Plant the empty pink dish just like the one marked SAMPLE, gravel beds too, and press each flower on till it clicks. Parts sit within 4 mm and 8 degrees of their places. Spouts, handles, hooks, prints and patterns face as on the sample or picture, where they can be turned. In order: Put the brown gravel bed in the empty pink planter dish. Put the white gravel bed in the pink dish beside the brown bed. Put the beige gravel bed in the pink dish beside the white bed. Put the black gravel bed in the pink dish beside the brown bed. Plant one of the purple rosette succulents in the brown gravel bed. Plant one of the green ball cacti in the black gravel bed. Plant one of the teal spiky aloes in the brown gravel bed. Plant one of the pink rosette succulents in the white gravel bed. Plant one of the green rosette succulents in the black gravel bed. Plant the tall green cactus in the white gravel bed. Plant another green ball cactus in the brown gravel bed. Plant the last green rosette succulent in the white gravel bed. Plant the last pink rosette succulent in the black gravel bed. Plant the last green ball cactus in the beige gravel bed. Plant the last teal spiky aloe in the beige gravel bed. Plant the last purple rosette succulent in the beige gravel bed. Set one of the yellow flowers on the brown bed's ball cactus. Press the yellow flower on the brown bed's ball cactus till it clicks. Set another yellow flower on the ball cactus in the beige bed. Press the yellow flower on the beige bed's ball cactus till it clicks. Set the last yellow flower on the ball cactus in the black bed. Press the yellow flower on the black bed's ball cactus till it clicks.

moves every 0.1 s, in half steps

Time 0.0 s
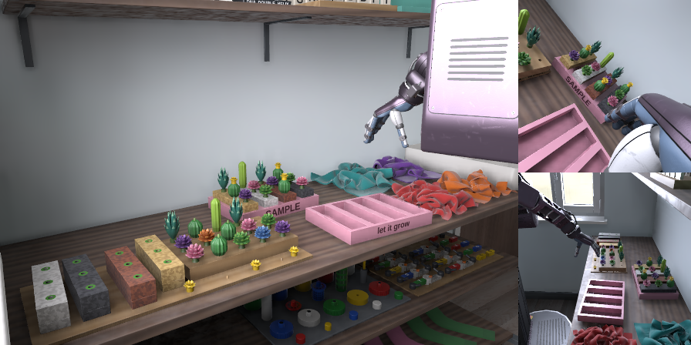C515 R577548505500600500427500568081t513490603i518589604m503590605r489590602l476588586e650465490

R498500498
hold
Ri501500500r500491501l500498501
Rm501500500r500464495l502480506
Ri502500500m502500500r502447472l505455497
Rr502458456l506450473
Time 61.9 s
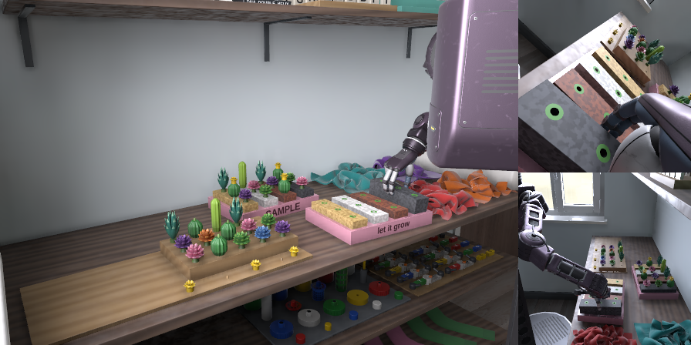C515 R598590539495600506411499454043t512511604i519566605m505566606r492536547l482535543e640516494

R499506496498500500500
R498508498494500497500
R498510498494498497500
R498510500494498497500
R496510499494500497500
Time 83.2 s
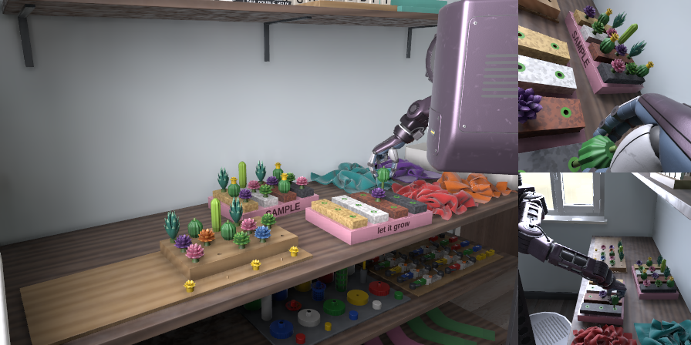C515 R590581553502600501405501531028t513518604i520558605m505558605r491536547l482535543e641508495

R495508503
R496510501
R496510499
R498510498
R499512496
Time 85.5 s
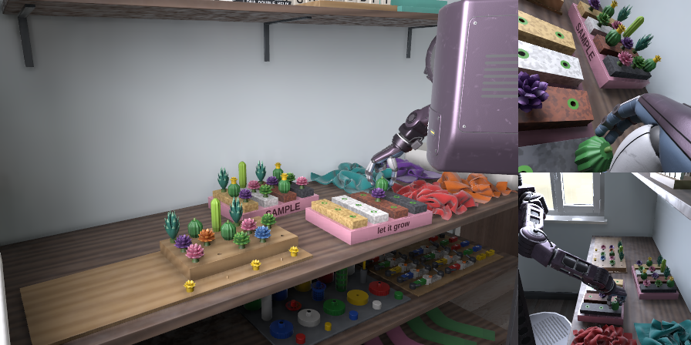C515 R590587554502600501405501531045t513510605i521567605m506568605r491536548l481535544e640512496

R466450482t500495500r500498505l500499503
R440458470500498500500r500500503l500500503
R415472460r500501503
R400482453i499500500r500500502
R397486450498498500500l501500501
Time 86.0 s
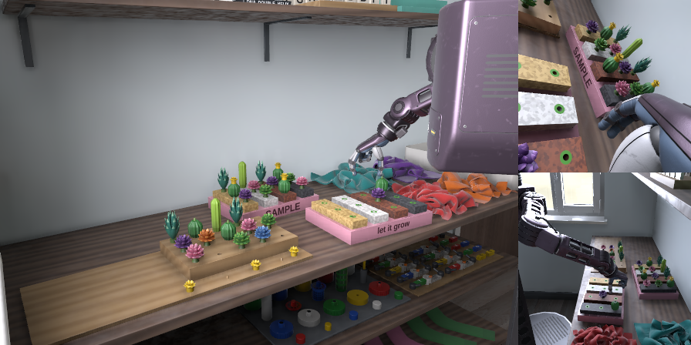C515 R574578546502600502405501530056t513505605i520574605m506574605r491535553l481533548e637501499

R397488450l501500501
R397490450500498502500r500500501l500500501
R399490449500496502500l500500501
R397490446r500499501
R397490448
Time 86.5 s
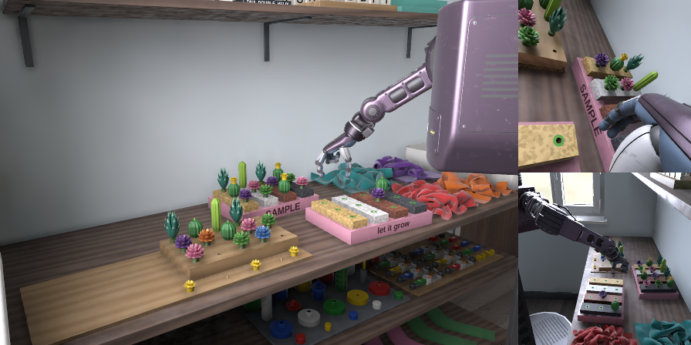C515 R549575533502600501404501527056t513505605i520574605m506574605r491534555l482533549e623495509

R399490451500498502500
R399490451
R399492451500498502500
R399492449500498500500
R399490449500498500500
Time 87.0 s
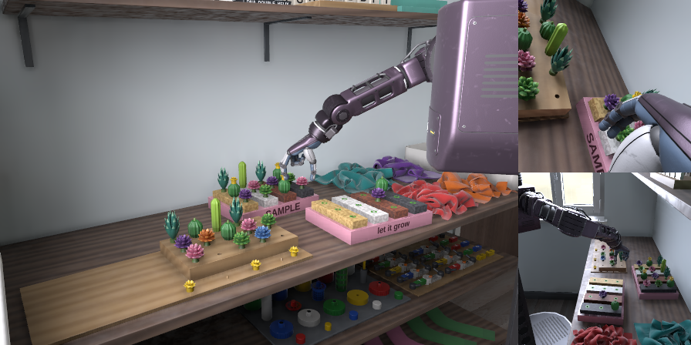C515 R523573521501600501403501525056t513505605i520573605m506574605r491534555l482533549e606501515

R401490451500498500500
R401492451500498502500
R401494451500496502500e408514505
R403498451e405512498
R408506454500498500500e406512492
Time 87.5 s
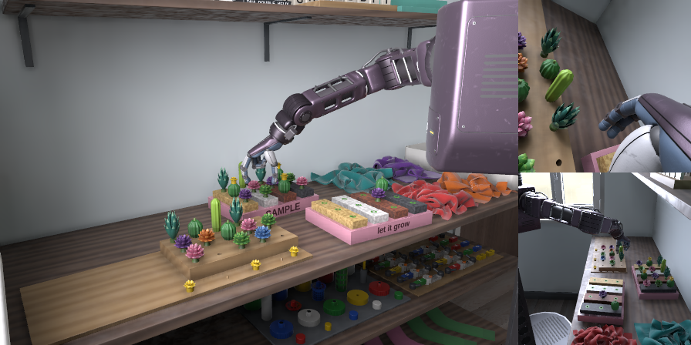C515 R497571508500600500403500523056t513505605i520573605m506574605r491534555l482533549e582505517

R418514458e413514488
R439524467
R461528477
R484520489
hold
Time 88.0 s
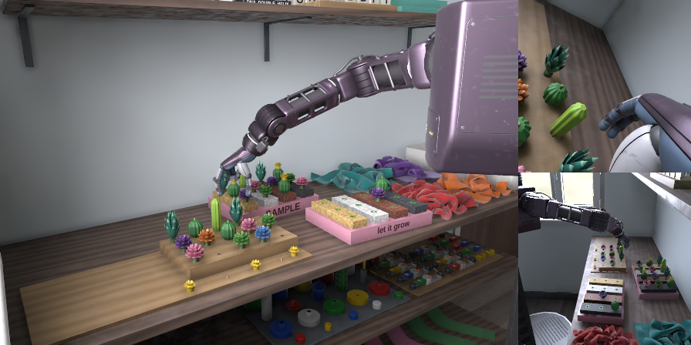C515 R483577501501600500403501522056t513505605i520573605m506574605r491534555l482533549e566509514

R502500498
hold
hold
hold
hold
R504500499
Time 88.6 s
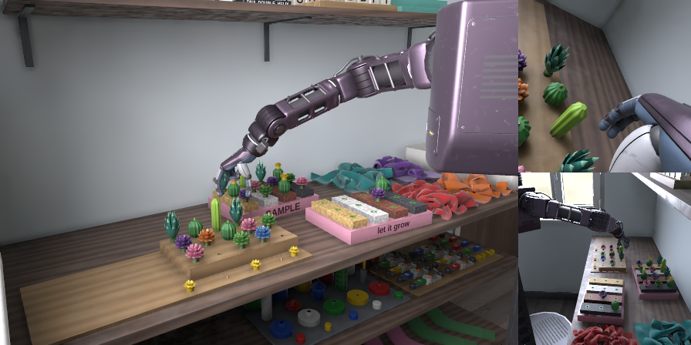C515 R483577501500600500403500522056t513505605i520573605m506574605r491534555l482533549e567509514

hold
hold
hold
R501522496t500511500i500488500m500488500
R501542496500498500500
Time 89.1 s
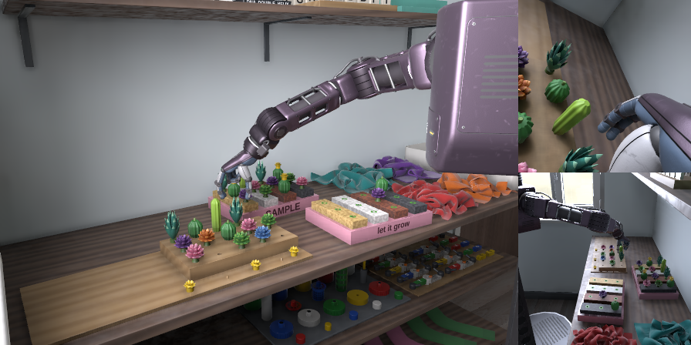C515 R484580501500600500403500522044t513510605i520567605m506567606r491534555l482533549e567510514

R500546498t500510500i500488500m500488500
R500534498t500510500i500493500
R500520498t500509500i500495500m500495500
Rt500499500
Rt501504499m500496499
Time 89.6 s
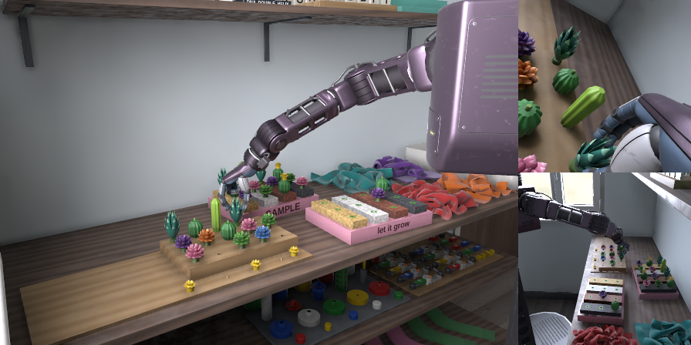C515 R483586501500600500402500522029t512517605i520558605m505559606r491534555l482533549e565513513

R500504498t501511497i499495499m500494498r500500498l501500498
Rt501516496i499494499m500494498
Ri499494498r500500497
Rt501516496i499492498m499492497l500500498
Rr500500498
Rr500500498l500500498
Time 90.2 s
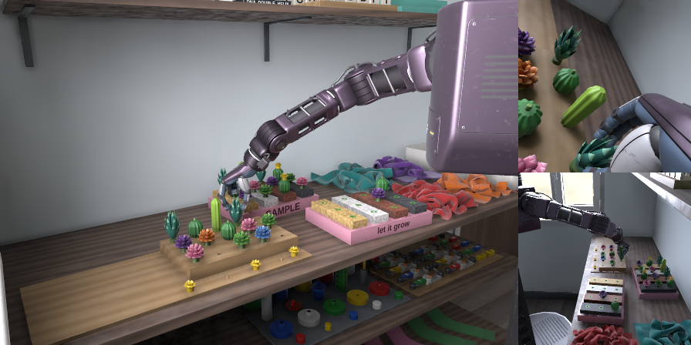C515 R483586501500600500402500522026t512519604i520557605m505558605r492534552l482533546e565513513

R500490498
R500470498r500500498l501501498
R504444499
R510420502
R534424514500502500500r500501498l500501499
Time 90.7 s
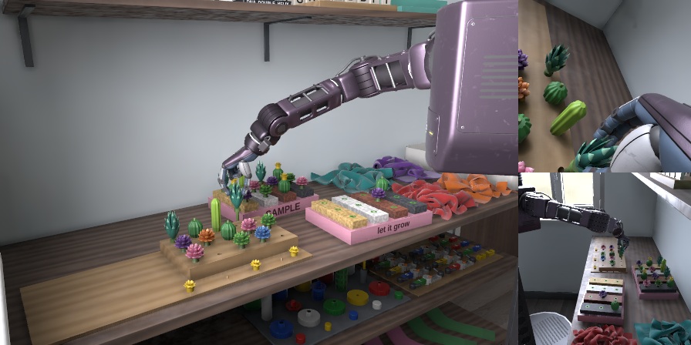C515 R485574502500600500402500522026t512519604i520557605m505558605r492534549l482534544e568509515

R570448530
R598472543500502500500
R609482549500504500500
R610488547
R608492546500502500500
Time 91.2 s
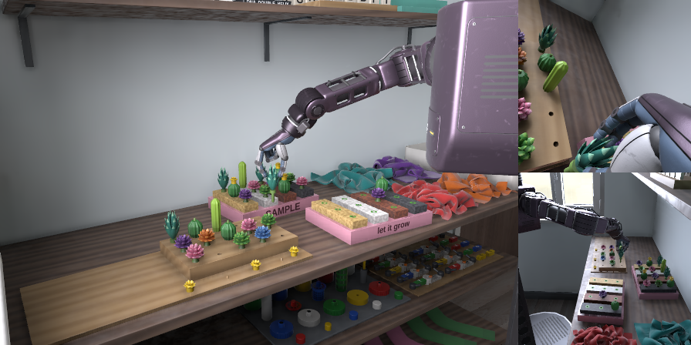C515 R510568514500600500403500524026t512519604i520557605m505558605r492534548l482535543e593503517

R606492548500502500500
R606494548500504500500
R606494548500504498500
R606494546500504498500e591484466
R606492548
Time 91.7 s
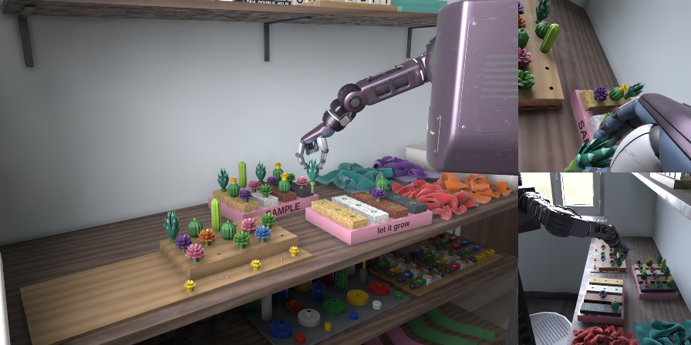C515 R537566527500600500404500527026t512519604i520557605m505558605r492534548l482535543e619498511

R606492548500504500500
R605494550
R606498548500502500500e562492458
R604504548500502500500e553508460
R596510544500502500500e544524465
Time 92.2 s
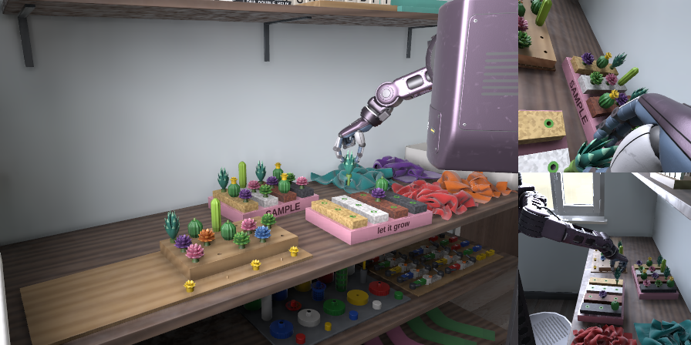C515 R565566540499600500405499530026t512519604i520557605m505558605r492534548l482535543e636495500

R579522536e531528475
R555530523
R530530513500500498500
hold
hold
